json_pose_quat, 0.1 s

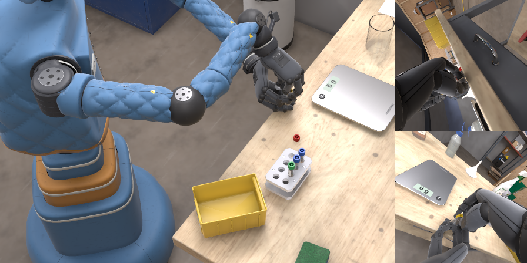R 659 -230 81, 3 -1 -100, 62 -78 2, 5, tips 17 40 122, 25 62 125, 6 61 125, -14 43 56. L 667 -226 20, 81 -52 -27, 54 84 0, 0, tips 23 -45 122, 25 -60 123, 6 -32 87, -14 -58 120. Camera 314 -1375 1409, 5 62 -78, 98 -17 -7
{"right": {"position": [0.659, -0.230, 0.081], "rotation": [0.008, 0.944, 0.331, 0.013], "gripper": 0.005, "thumb": [0.017, 0.040, 0.122], "index": [0.025, 0.062, 0.125], "middle": [0.006, 0.061, 0.125], "ring": [-0.014, 0.043, 0.056]}, "left": {"position": [0.667, -0.226, 0.020], "rotation": [0.579, 0.224, 0.766, -0.168], "gripper": 0.000, "thumb": [0.023, -0.045, 0.122], "index": [0.025, -0.060, 0.123], "middle": [0.006, -0.032, 0.087], "ring": [-0.014, -0.058, 0.120]}}

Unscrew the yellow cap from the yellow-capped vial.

{"right": {"position": [0.653, -0.229, 0.064], "rotation": [0.002, 0.943, 0.332, -0.001], "gripper": 0.000, "thumb": [0.021, 0.066, 0.109], "index": [0.023, 0.042, 0.117], "middle": [0.006, 0.042, 0.116], "ring": [-0.013, 0.043, 0.056]}, "left": {"position": [0.672, -0.225, 0.021], "rotation": [0.573, 0.220, 0.772, -0.165], "thumb": [0.025, -0.057, 0.116], "index": [0.024, -0.049, 0.118], "middle": [0.006, -0.038, 0.097], "ring": [-0.013, -0.051, 0.118]}}
